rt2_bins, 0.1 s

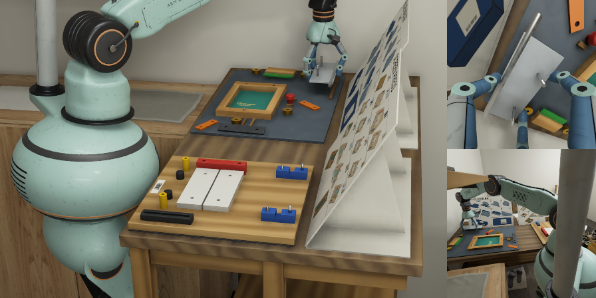R 677 91 59, 0 0 -100, -71 71 0, 90, tips 0 -46 148, 48 30 147, -47 31 147. Base. Camera -561 -1524 766, 44 79 -42, 86 -50 -3

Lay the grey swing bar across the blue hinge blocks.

0 128 128 129 128 128 128 121 128 128 128 128 128 128 128 128 128 128 128 128
